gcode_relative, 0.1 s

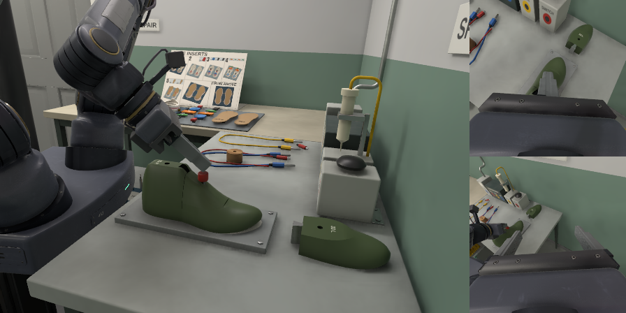R 341 -489 325, 76 35 -54, 40 -92 -3, 110. L 417 -172 115, 66 21 -72, 30 -95 0, 0. Camera 498 -640 301, -5 94 -34, 100 7 3

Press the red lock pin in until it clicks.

T1 G91 G1 X0.0 Y0.3 Z0.1
T2 G91 G1 X-4.4 Y2.4 Z12.9 A-0.2 B-0.1 C0.0 S40.0
